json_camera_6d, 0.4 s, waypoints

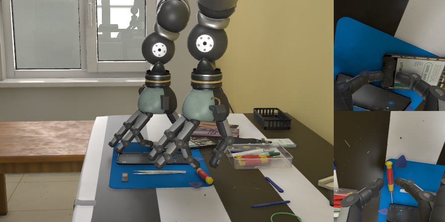R 75 98 970, 0 98 22, -96 6 -28, 19, tips 0 -19 145, 23 100 131, 0 18 146, -23 102 129. L -23 85 1168, -1 98 22, 93 -7 37, 20, tips 0 19 128, 23 -103 129, 0 -18 130, -23 -102 130. Base. Camera 1051, 0 -97 -22
{"right": {"position": [0.075, 0.098, 0.970], "rotation": [0.282, 0.210, -0.936, -0.959, 0.060, -0.276], "gripper": 0.019, "thumb": [0.000, -0.019, 0.145], "index": [0.023, 0.100, 0.131], "middle": [0.000, 0.018, 0.146], "ring": [-0.023, 0.102, 0.129]}, "left": {"position": [-0.023, 0.085, 1.168], "rotation": [-0.375, -0.210, 0.903, 0.927, -0.070, 0.369], "gripper": 0.020, "thumb": [0.000, 0.019, 0.128], "index": [0.023, -0.103, 0.129], "middle": [0.000, -0.018, 0.130], "ring": [-0.023, -0.102, 0.130]}, "base": [0.000, 0.000, 0.000]}

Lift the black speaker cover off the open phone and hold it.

{"right": {"position": [0.075, 0.098, 0.970], "rotation": [0.282, 0.209, -0.936, -0.959, 0.060, -0.276], "gripper": 0.019, "thumb": [0.000, -0.018, 0.145], "index": [0.023, 0.103, 0.129], "middle": [0.000, 0.018, 0.146], "ring": [-0.023, 0.102, 0.129]}, "left": {"position": [-0.023, 0.085, 1.169], "rotation": [-0.375, -0.210, 0.903, 0.927, -0.068, 0.369], "gripper": 0.009, "thumb": [0.000, 0.014, 0.128], "index": [0.023, -0.102, 0.129], "middle": [0.000, -0.014, 0.131], "ring": [-0.023, -0.103, 0.129]}, "base": [0.000, 0.000, 0.000]}
